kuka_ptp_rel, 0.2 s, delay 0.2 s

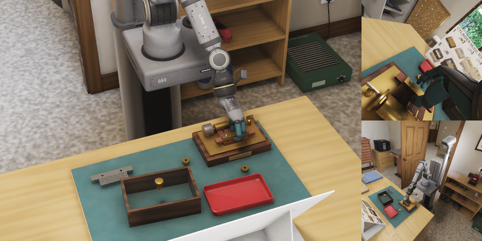R joints 5 24 15 117 -76 10 79, 521 67 80, 0 0 -100, 100 0 0, 28, tips 13 19 104, 20 59 106, 5 60 105. Torso joints 557. Base. Camera 1693 -472 1221, -73 23 -65, 33 94 -3

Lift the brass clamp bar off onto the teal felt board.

PTP_REL {A1 0.03, A2 0.00, A3 0.03, A4 -0.01, A5 0.04, A6 0.01, A7 -0.05}
GRIP(11.9)
SET_thumb({thumb_x 0.1, thumb_y 2.0, thumb_z 0.1})
SET_index({index_x 0.0, index_y -4.2, index_z 0.5})
SET_middle({middle_x 0.0, middle_y -3.4, middle_z 0.0})
